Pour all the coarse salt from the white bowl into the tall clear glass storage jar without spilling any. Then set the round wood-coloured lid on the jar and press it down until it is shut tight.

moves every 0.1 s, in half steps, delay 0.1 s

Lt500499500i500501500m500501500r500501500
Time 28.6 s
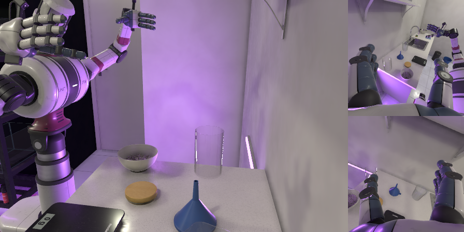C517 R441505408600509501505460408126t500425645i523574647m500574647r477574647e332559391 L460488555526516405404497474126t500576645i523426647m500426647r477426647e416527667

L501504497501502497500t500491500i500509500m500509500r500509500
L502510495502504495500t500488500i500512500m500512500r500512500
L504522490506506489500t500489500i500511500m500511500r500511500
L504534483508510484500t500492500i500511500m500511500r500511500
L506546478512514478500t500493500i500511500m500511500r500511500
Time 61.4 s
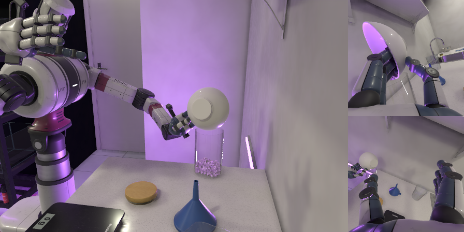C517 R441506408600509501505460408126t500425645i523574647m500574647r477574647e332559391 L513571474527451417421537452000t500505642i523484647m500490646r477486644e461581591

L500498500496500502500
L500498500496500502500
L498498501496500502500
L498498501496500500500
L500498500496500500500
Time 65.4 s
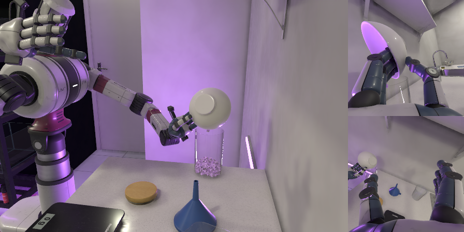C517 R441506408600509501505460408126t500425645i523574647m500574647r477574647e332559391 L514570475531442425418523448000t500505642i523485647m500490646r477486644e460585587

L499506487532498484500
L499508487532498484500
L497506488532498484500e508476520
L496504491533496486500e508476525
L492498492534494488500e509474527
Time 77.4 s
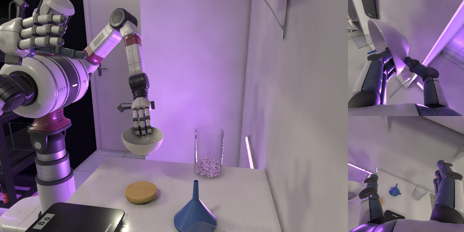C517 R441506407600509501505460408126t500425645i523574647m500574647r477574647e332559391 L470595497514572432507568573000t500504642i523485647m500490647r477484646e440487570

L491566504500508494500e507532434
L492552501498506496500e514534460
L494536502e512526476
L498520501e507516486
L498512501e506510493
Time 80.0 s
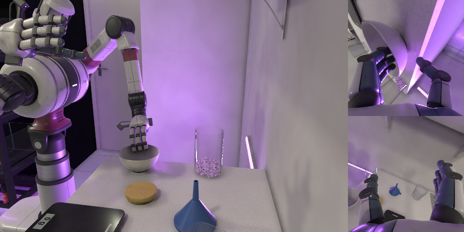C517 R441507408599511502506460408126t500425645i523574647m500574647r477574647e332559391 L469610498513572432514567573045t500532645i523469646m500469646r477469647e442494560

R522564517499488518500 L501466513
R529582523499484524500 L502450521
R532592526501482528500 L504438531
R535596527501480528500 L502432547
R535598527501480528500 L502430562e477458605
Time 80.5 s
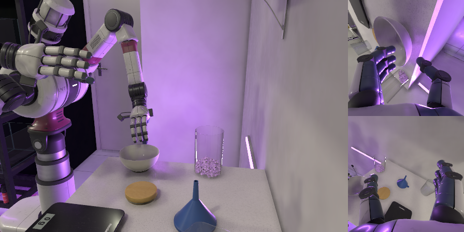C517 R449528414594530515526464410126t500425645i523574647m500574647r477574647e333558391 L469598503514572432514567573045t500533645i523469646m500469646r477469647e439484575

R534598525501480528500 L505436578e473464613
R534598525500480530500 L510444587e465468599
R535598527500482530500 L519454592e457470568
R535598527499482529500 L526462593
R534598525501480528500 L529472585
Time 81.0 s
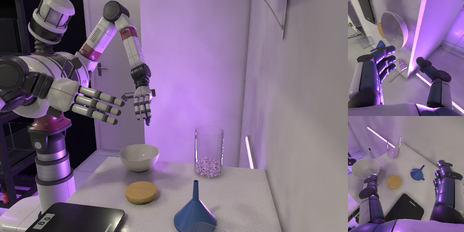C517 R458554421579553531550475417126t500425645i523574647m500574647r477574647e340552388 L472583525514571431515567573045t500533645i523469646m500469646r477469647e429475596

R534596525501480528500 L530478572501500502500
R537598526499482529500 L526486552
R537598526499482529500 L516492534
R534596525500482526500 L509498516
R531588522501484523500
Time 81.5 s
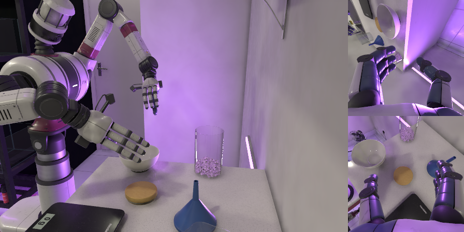C517 R467581428556570544569491428126t500425645i523574647m500574647r477574647e358543386 L478578540513572431514567573045t500533645i523469646m500469646r477469647e426473598

R524574516500488520500 L500500500
R518558512499492513500
R509538507499496507500
R503522503499498503500
hold
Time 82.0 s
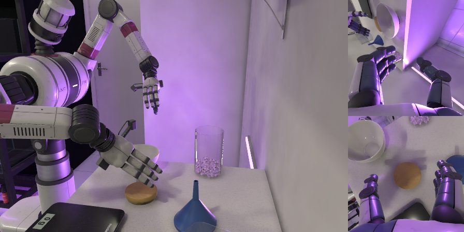C517 R471597432542577549575500434126t500425645i523574647m500574647r477574647e370540387 L478578540513572432514567573045t500533645i523469646m500469646r477469647e425473597

hold
hold
R500500500
Ri500506498r500506498
Ri500516492r500516492
Ri500516492r500516492
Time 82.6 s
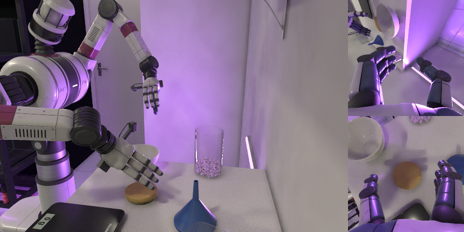C517 R471597432542577549575500434126t500425645i523580644m500574647r477580644e370540387 L478578540513572432514567573045t500533645i523469646m500469646r477469647e425473597

Ri500521486r500521486
Ri500515489r500515489
Ri500511491r500511491
hold
hold
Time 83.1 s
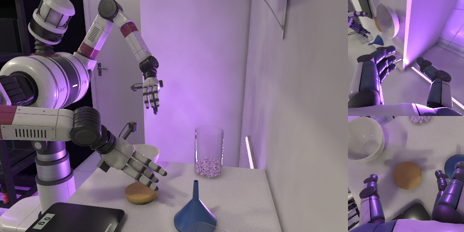C517 R471597432542577549575500434126t500424645i523602630m500574647r477602630e370540387 L478578540513572432514567573045t500533645i523469646m500469646r477469647e425473597

R501508502t500505500m500495500
R503516501
R505530502t500504500m500496500
R508540503t500504501i500499501m500494502r500499501
R507550506t500513503i500496504m500479504r500496504
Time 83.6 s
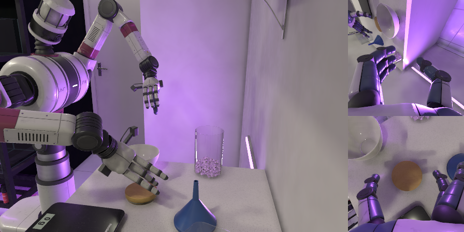C517 R472603432542577549576500435120t500430645i523602629m500568647r477602629e372541387 L478578540513572432514567573045t500533645i523469646m500469646r477469647e425473597

R506552504t500503501i500500501m500494501r500500501
R505546502t500510502i500496503m500485501r500496503
R503536503t500495498i500501498m500512497r500501498
R501522502i500504497r500504497
R500514500i500505495m500514497r500505495
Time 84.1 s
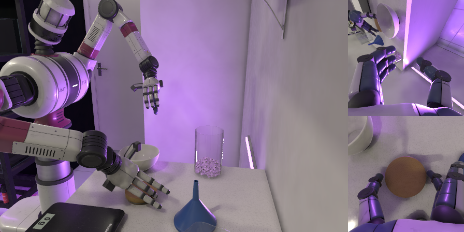C517 R474614433542577549576500435111t500434646i523599633m500563648r477599633e376543387 L478578540513572432514567573045t500533645i523469646m500469646r477469647e425473597

Rm500505498
Rt500498499
hold
hold
Rt500499500
Rt500506500m500494500
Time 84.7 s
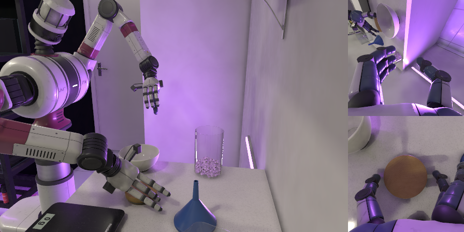C517 R474615433542577549576500434119t500430645i523602629m500567646r477602629e376543387 L478578540513572432514567573045t500533645i523469646m500469646r477469647e425473597

R500502500t500506500
Rm500495500
R500504500t500502500m500495500
Rt500502500m500495500
R500504500t500502500m500495500
Rt500503500m500495500
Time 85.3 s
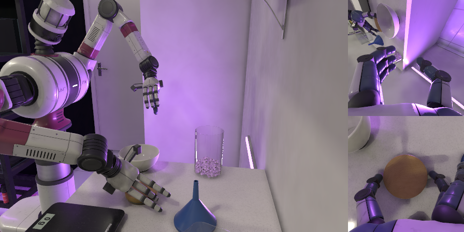C517 R474615433542577549576500434103t500437645i523602629m500558646r477602629e376543387 L478578540513572432514567573045t500533645i523469646m500469646r477469647e425473597

R500502500t500504500m500494500
Rt500504500m500494500
Rt500504500m500494500
Rt500506501m500489501
R500498500t500520501i500498502m500468498r500498502
R500494500t500534499i500496504m500450490r500496504
R500488500t500538498i500494505m500447487r500494505
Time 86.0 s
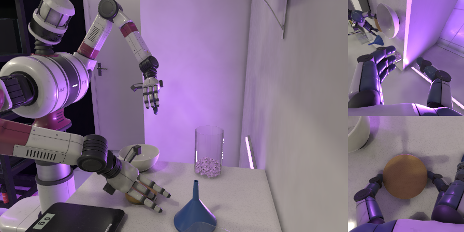C517 R474615433542577549576500434093t500441645i523601630m500551647r477601630e376543387 L478578540513572432514567573045t500533645i523469646m500469646r477469647e425473597

R503478503t500540496i500494505m500445485r500494505
R509464507500502500500i500494505r500494505
R519448514500504500500i500493505r500493505
R527436519500506500500t500538496i500493504r500493504
R537426526500506500500i500493504r500493504
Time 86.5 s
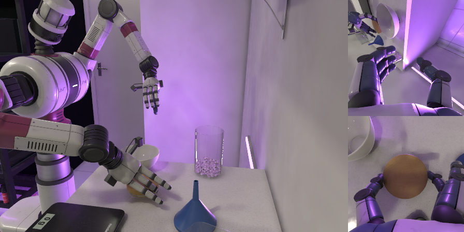C517 R476606435543577548574500433091t500443645i523592637m500552647r477592637e378540388 L478578540513572432514567573045t500533645i523469646m500469646r477469647e425473597

R543422530500508500500i500493504r500493504
R548418532500508500500i500493504r500493504
R548418532500508500500i500493504r500493504
R547418535500510500500i500494503r500494503
R547418535500510500500
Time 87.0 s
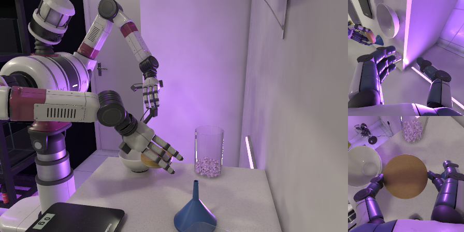C517 R488585443546577544569500428091t500443645i523582643m500552647r477582643e388529392 L478578540513572432514567573045t500533645i523469646m500469646r477469647e425473597

R546422533499508498500
R543430530501508497500
R537444526502506499500
R529460518500504500500
R521476513
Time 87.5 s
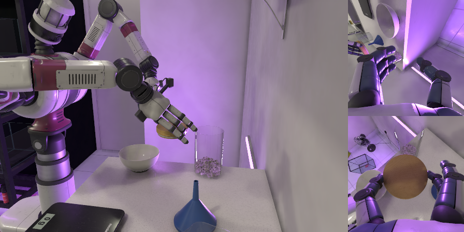C517 R499567451549577541564501423091t500443645i523579644m500551647r477579644e397521399 L478578540513572432514567573045t500533645i523469646m500469646r477469647e425473597

R512488508499502498500
L500500500
hold
hold
hold
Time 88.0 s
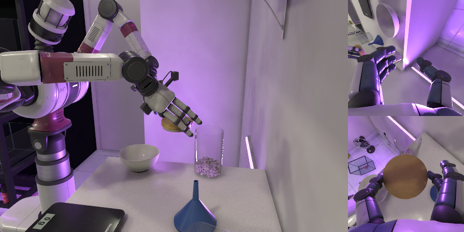C517 R502565452550576540563500422091t500443645i523579644m500551647r477579644e398520400 L478578540513572432514567573045t500533645i523469646m500469646r477469647e426473597

hold
R500500500
hold
R500500500501500502500
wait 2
R509502505
R518502512
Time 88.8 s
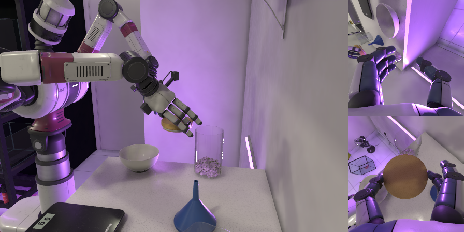C517 R502565452550577541563500422091t500443645i523579644m500551647r477579644e399520401 L478578540513572432514567573045t500533645i523469646m500469646r477469647e426473597

R533504523
R546506533
R557508539
R563510543
R563510543
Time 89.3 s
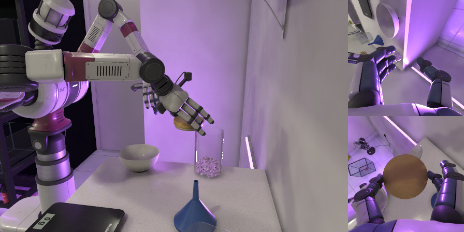C517 R515567461549577541563501423091t500443645i523579644m500551647r477579644e412520409 L478578540513572432514567573045t500533645i523469646m500469646r477469647e425473597

R561510542
R554512536
R545514531
R536514524
R527516517
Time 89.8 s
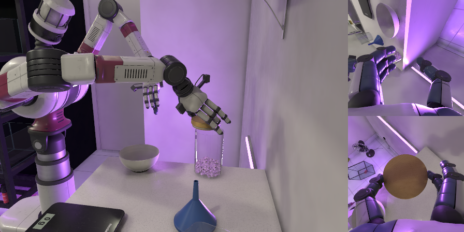C517 R528571470549577541563501423091t500443645i523579644m500551647r477579644e424523421 L478578540513572432514567573045t500533645i523469646m500469646r477469647e425473597

R515518509
R506518504
R503516501
R500516500
R500514500
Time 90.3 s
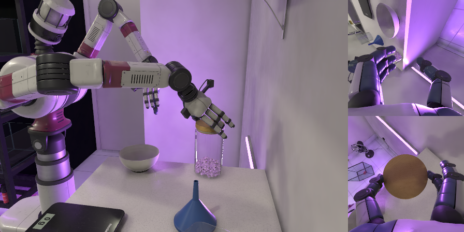C517 R530575471549577541563500422091t500443645i523579644m500551647r477579644e426525422 L478578540513572432514567573045t500533645i523469646m500469646r477469647e426473597

R500512500
R500508500
hold
R500502500
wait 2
R500506500
R500508500
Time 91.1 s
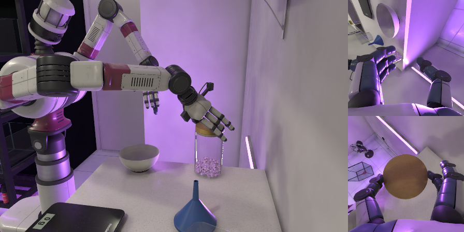C517 R530577471550577541563500422091t500443645i523579644m500551647r477579644e426526422 L478578540513572432514567573045t500533645i523469646m500469646r477469647e426473597

R500514500
R500518500
R500522500
R500526500
R503526501
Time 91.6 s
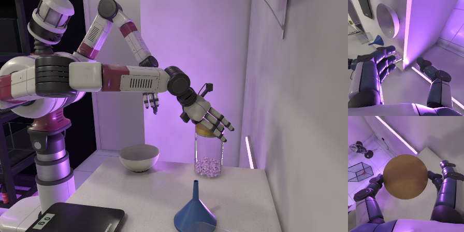C517 R530577471551576541563500422091t500443645i523579644m500552646r477579644e426527421 L478578540513572432514567573045t500533645i523469646m500469646r477469647e426473597

R503526501499500503500
R503520501
R503512501
R503506503
R501504502
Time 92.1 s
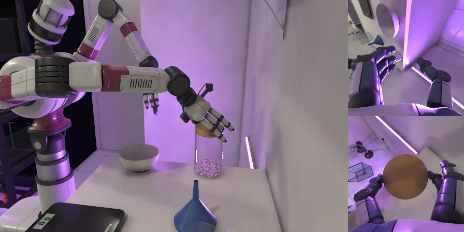C517 R530577471550576541563500422091t500443645i523579644m500552647r477579644e426527422 L478578540513572432514567573045t500533645i523469646m500469646r477469647e426474597

R501502502
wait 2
Rt500519500m500470497
Rt500500499m500500501
Rt500499500m500501500
Rt500497500m500502500
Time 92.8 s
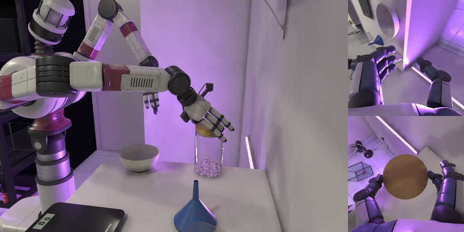C517 R530577471550577540563500422095t500441644i523579644m500554647r477579644e426526422 L478578540513572432514567573045t500533645i523469646m500469646r477469647e425473597

Rt500497501m500502500
Rt500492501i500507497m500510500r500507497
Rt500486501i500515492m500519500r500515492
Ri500516490r500516490
Rt500492500i500512492r500512492
Ri500510492r500510492
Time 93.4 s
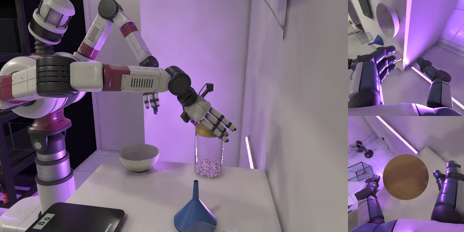C517 R530577471550577541563500422126t500426645i523593637m500573647r477593637e426526422 L478578540513572432514567573045t500533645i523469646m500469646r477469647e425473597

Ri500507494r500507494
hold
R500498500
R500492500r500503498
R499482498i500501499
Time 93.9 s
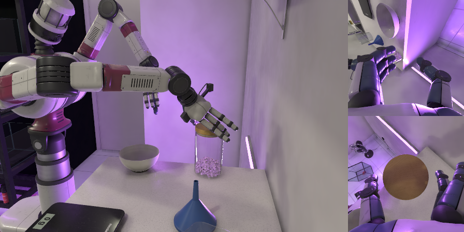C517 R530577471550577541563500422126t500424645i523602630m500574647r477598633e426526422 L478578540513572432514567573045t500533645i523469646m500469646r477469647e425473597

R496472495r500504496
R487460490
R477450481
R466446471
R454444463
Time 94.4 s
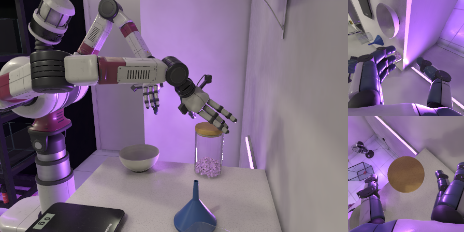C517 R527567468550576540563500422126t500424645i523602629m500574647r477602629e421521418 L478578540513572432514567573045t500533645i523469646m500469646r477469647e426473597

R451446460
R451452460
R461464469
R474474478
R486484488
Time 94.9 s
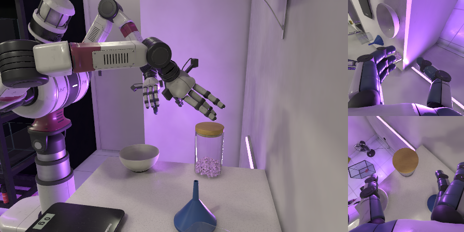C517 R515555459550576540563500422126t500424645i523603629m500574647r477603629e410517410 L478578540513572432514567573045t500533645i523469646m500469646r477469647e426473597

R494494496
hold
hold
hold
hold
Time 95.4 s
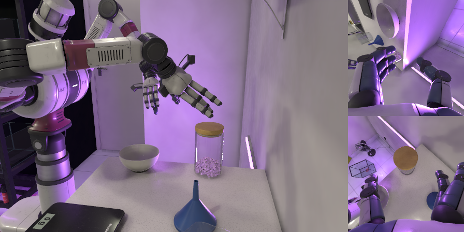C517 R514554458550577541563500422126t500424645i523603629m500574647r477603629e409516409 L478578540513572432514567573045t500533645i523469646m500469646r477469647e426473597

hold
hold
hold
hold
hold
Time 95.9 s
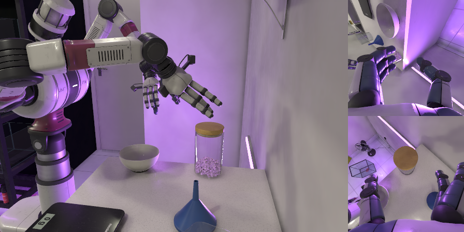C517 R514554458550577541563500422126t500424645i523603629m500574647r477603629e410516409 L478578540513572432514567573045t500533645i523469646m500469646r477469647e426473597

done
